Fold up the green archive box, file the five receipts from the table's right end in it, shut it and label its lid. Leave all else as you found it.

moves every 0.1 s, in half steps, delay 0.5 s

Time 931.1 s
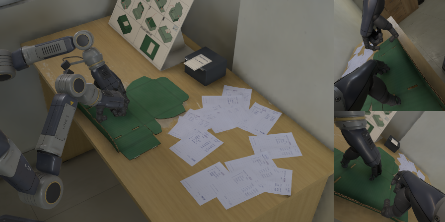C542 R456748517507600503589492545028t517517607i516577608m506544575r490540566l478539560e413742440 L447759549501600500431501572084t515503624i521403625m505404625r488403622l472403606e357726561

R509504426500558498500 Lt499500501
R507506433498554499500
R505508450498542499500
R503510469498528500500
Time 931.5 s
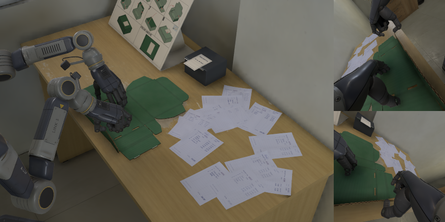C542 R458748501509600500600491502029t517517607i516577608m506544575r490540566l478539560e408744438 L447759549502600500431501573084t515503624i521403625m505404625r488403622l472403606e357726561

hold
R501502498500502500500 Lt500499500
R500500500 Lt500500499
hold
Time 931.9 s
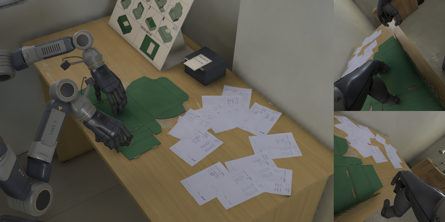C542 R460749487510599497592489463029t517517607i516577608m506544575r490540566l478539560e407744438 L447759549502600500431501573084t514503625i521403625m504404625r488403622l472403606e357726561

R504516501
R514548505500496500500
R518562508500494500500 Lm501500502
R519546510 Lt501500501
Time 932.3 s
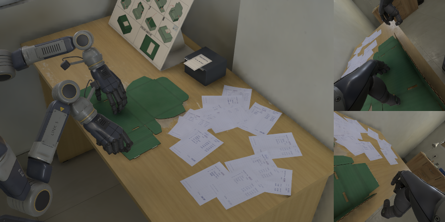C542 R460750485510599496590489458029t517517607i516577608m506544575r490540566l478539560e406745438 L447759549502600500431501573084t514503625i521403625m504404625r488403622l472403606e357726561

R522524515
R532508523
R538500530
R538500532
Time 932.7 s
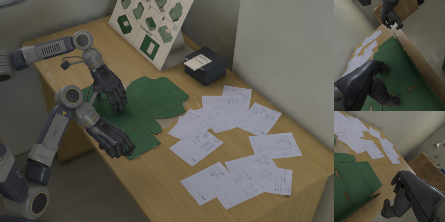C542 R462758486510599496591490461029t517517607i516577608m506544575r490540566l478539560e404746435 L447759549502600500431501573084t514503624i521403625m504404625r488403622l472403606e357726561

R535498535
R530496538
R522494542
R512494549t500499500
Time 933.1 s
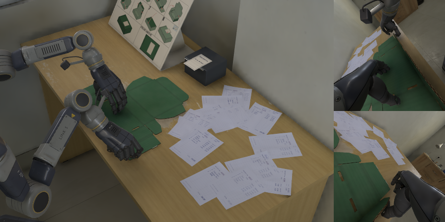C542 R469761491510599496591489461029t516517607i516577608m506544575r490540566l478539560e408744439 L447759549502600500431501573084t515502625i521403625m504404625r488403622l472403606e357726561

R498496554 Lt501500499m501499501
R484498555e518480535
R470500546
R456500533
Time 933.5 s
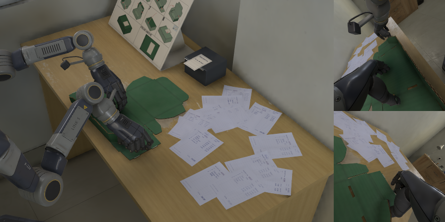C542 R476760501510599496591489461029t516517607i516577608m506544575r490540566l478539560e415740445 L447759549502600500431501573084t515502625i521403625m504404625r488403622l472403606e357726561

R452500522 Lt501501500
R459498510
R471500501
hold
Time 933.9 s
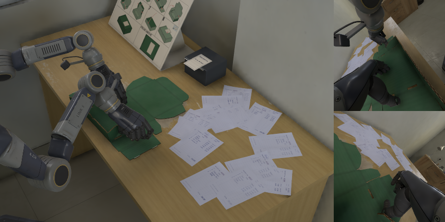C542 R473760511510599496591489461029t516516607i516577608m506544575r490540566l478539560e418736453 L447759549502600500432501573084t515503624i521403625m504404625r488403622l472403606e357726561

Lt501500501
R500500498 Lm501500502
hold
hold
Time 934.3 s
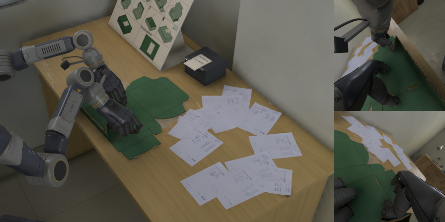C542 R464760514510599496591489461029t516516607i516577608m506544575r490540566l478539560e416737454 L447759549502600500431501573085t515503624i521403625m504403625r488403622l472403606e357726561

Rt500501500 Lm501499502
hold
hold
hold
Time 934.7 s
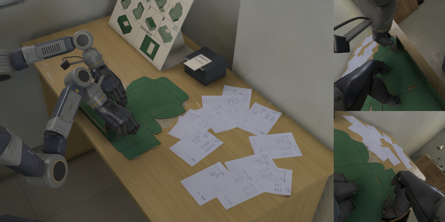C542 R464760514510599496591489461029t516516607i516577608m506544575r490540566l478539560e416737454 L447759549502600500431501573085t515503625i521403625m504404625r488403622l472403606e357726561

Rt500499500
Lt500500499
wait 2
R512492497
R534476496
R544458494
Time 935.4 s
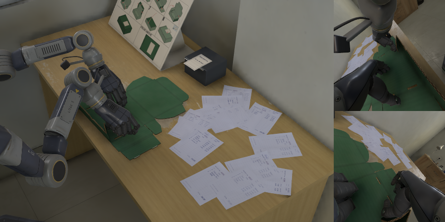C542 R464760514510599496591489461029t516517607i516577608m506544575r490540566l478539560e416737454 L447759549502600500431501573085t515503625i521403625m504404625r488403622l472403606e357726561

R537442493 Lt500500501
R533448498500502502500
R541474507504504507500
R557504513507510513500
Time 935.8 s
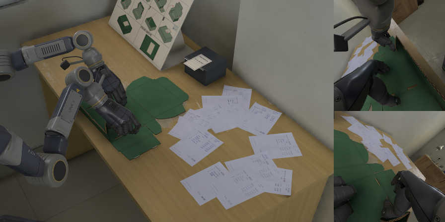C542 R467758513510599496591489461029t516516607i516577608m506544575r490540566l478539560e417736455 L447759549502600500431502573085t515503624i521403625m504403625r488403622l472403606e357726561

R574528517510514518500
R570542516511516520500
R544546510510512516500
R517538504507508511500 Lt499500499
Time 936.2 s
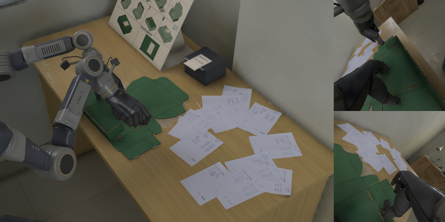C542 R476748514507600497591492459029t516516607i516577608m506544575r490540566l478539560e423731459 L447759549502600500431501573084t515503625i521403625m504404625r488403622l472403606e357726561

R504520499
Lm501499501
hold
hold
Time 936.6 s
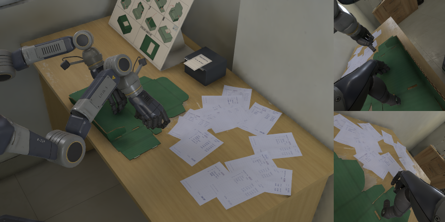C542 R488756517493600504586508450029t516516607i516577608m506544575r490540566l478539560e428724464 L447759549502600500431501573084t515503625i521403625m504404625r488403622l472403606e357726561

hold
hold
R501500498 Lt500500501
hold
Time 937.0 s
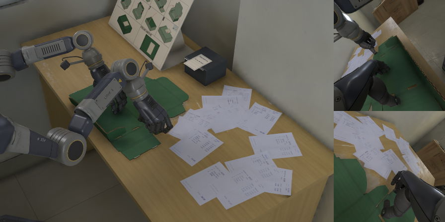C542 R489759518491599505585510449029t516516607i516577608m506544575r490540566l478539560e429724464 L447759549502600500431501573085t515503624i521403625m504403625r488403622l472403606e357726561

hold
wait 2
R500514498
R500524498
R496522501 Lt501500500
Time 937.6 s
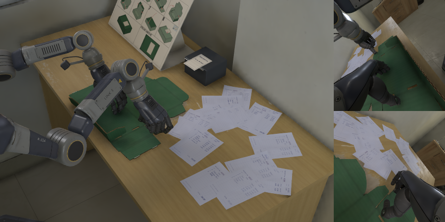C542 R489759517491599505585510449029t516516607i516577608m506544575r490540566l478539560e429724464 L447759549502600500431501573084t515503625i521403625m504404625r488403622l472403606e357726561

R495516505
R494508510 Lt501500499
R492502510
R492500508
R493500506
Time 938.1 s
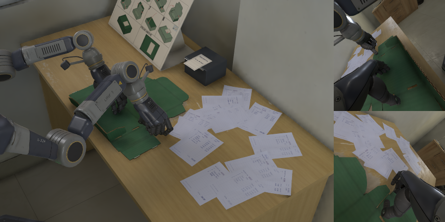C542 R489762517491599505585510449029t516516607i516577608m506544575r490540566l478539560e428725464 L447759549501600500431501573084t515503625i521403625m504404625r488403622l472403606e357726561

R497492503500500502500 Lm501499502
R497484503503500503500i500499500
R497476505503500503500
R496474507503500503500
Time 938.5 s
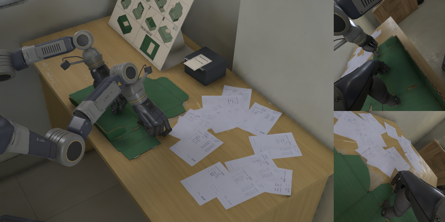C542 R487763519492600505585510449029t516516607i516577607m506544575r490540566l478539560e427725465 L447759549502600500431501573084t515503624i521403625m504403625r488403622l472403606e357726561

R492472510503496503500i501497500 Lt500500501
R488470511503490503500i501496499
R485470514503482505500i501494499
R481472515503474505500
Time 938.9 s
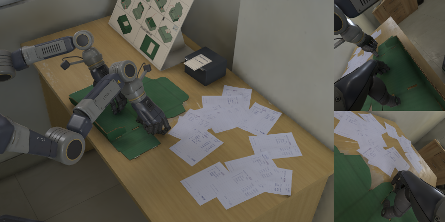C542 R487760520490599506585512449031t516516607i516580608m506544575r490540566l478539560e428724466 L447759549502600500431501573085t515503624i521403625m504404625r488403622l472403606e357726561

R478476520501466504500i501493499
R473484523500464502500i501493499e503504493
R469492526500462502500i501493500 Lm501498502
R467500526499460502500
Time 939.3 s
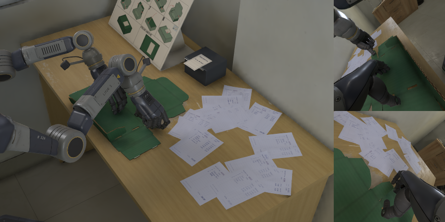C542 R485755521487599507587514453031t516516607i515581608m506544575r490540566l478539560e428723466 L447759549502600500431501573084t515503625i521403625m504404625r488403622l472403606e357726561

R465510527499458502500i500498502
R467518524499458504500
R472528521499458504500i499503503 Lt500500499
R478528520500458502500i499503502
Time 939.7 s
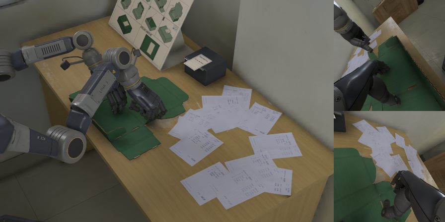C542 R481749525485599505595516475029t516516607i516576606m506544575r490540566l478539560e429723465 L447759549502600500431501573084t515503625i521403625m504404625r488403622l472403606e357726561

R481528517500462500500i499504502
R487530513502468500500
R490530511502480500500i500503500
R494524508 Lm501499501
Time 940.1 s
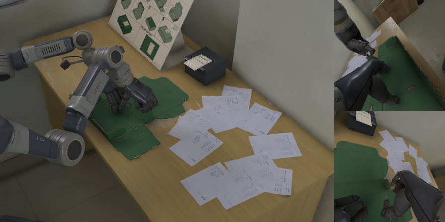C542 R474750531483599499598517505027t516516607i517573607m506544575r490540566l478539560e427726463 L447759549502600500431501573084t515502625i521403625m504403626r488403622l472403606e357726561

R495516503
Ri500501499
Lt500500501
hold
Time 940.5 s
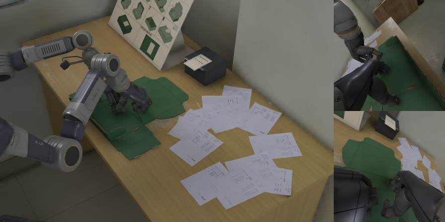C542 R470757535484599495594517531029t516516607i516577609m506544575r490540566l478539560e425729461 L447759549502600500431502573084t515502624i521403625m504403626r488403622l472403606e357726561

hold
Ri500499500
hold
hold
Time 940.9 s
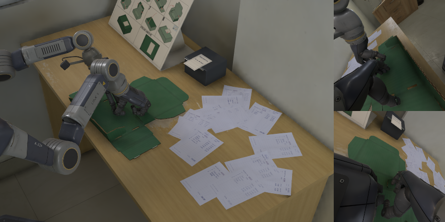C542 R469760535484599494593517532030t516516607i516578608m506544575r490540566l478539560e424729460 L447759549502600500431501573084t515503624i521403625m504403625r488403622l472403606e357726561

hold
hold
Lt500501499
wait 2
R500496500
R503476495
R504452493
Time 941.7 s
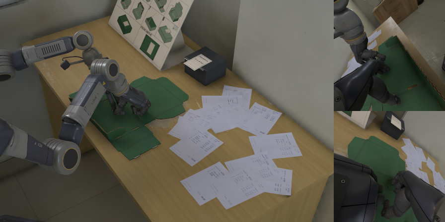C542 R469760535484599495593517532029t516516607i516578608m506544575r490540566l478539560e424729460 L447759549502600500431501573084t515502625i521403625m504403625r488403622l472403606e357726561

R507432488
R510426483
R511450469500512500500
R510484448500526498500
